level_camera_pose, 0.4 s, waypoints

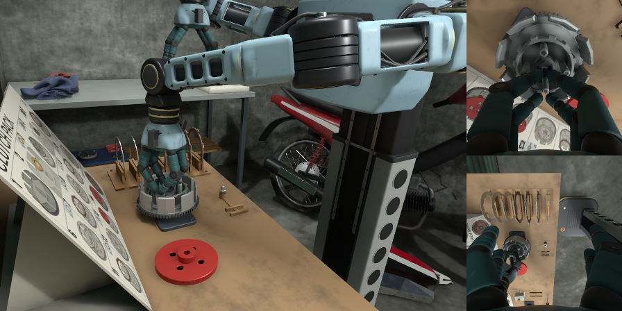R -103 91 876, 0 100 0, 87 0 49, 112, tips 19 -66 131, 19 66 131, -19 66 131, -19 -66 131. L -130 317 617, -2 100 -7, 95 0 -32, 3, tips 19 10 132, 19 -9 131, -19 -9 131, -19 10 131. Base. Camera 391, 2 37 93, 100 -6 0
R474523469500600500587500549112t500500500i500500500m500500500r500500500 L467579404498600493595500468003t500500500i500500500m500500500r500500500 B500500500

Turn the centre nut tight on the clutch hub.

L472579405505600493588499548009t500499500i500493502m500499499
